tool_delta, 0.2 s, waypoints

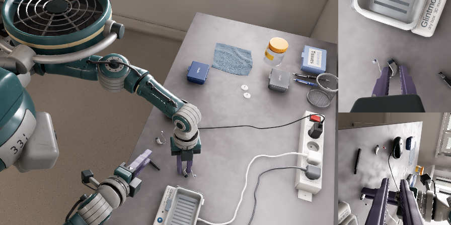R -32 786 440, 44 41 80, 20 -91 36, 17. L 79 893 463, 4 99 -11, -100 3 -9, 16. Camera 909, 3 80 60, 100 -4 0

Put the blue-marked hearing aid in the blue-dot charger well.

L500500503
